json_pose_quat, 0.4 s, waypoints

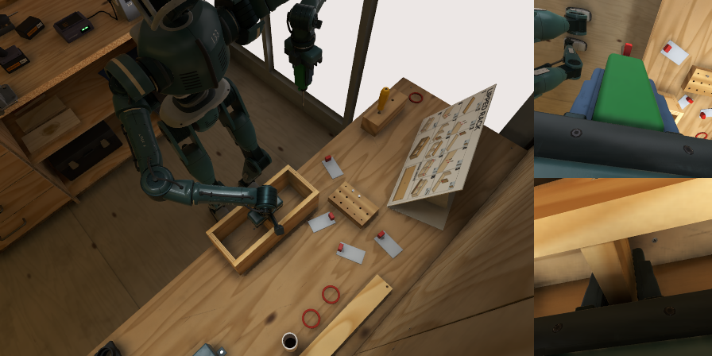R 513 -146 52, -17 1 -99, -2 -100 0, 23. L 347 209 329, 0 1 -100, 100 1 0, 42. Base. Camera 912 -388 1147, -40 28 -87, 68 73 -8
{"right": {"position": [0.513, -0.146, 0.052], "rotation": [0.002, -0.996, 0.012, 0.085], "gripper": 0.023}, "left": {"position": [0.347, 0.209, 0.329], "rotation": [0.001, -0.703, -0.711, -0.003], "gripper": 0.042}, "base": [0.000, 0.000, 0.000]}

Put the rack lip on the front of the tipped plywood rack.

{"right": {"position": [0.512, -0.147, 0.052], "rotation": [0.001, -0.996, 0.012, 0.085], "gripper": 0.040}, "left": {"position": [0.347, 0.208, 0.330], "gripper": 0.032}}
